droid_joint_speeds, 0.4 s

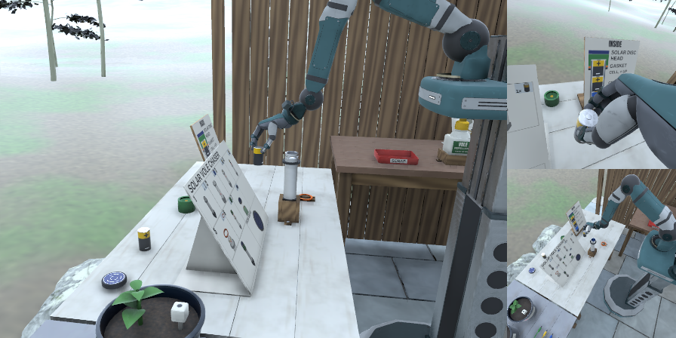R joints 7 56 111 -35 44, 637 -36 223, 34 38 -86, 76 -65 1, 26, tips 15 26 123, 21 66 125, 4 67 125. Torso joints 890. Base. Camera 483 1200 561, 13 -94 -31, -99 -14 1

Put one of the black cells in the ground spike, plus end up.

[-0.08, -0.63, 0.71, -0.07, 0.00, 0.88, 0.000, 0.000, 0.000, 0.000, 0.000, 0.000, 0.000, 0.000, 0.000, 0.000, 0.000, 0.000, 0.000]
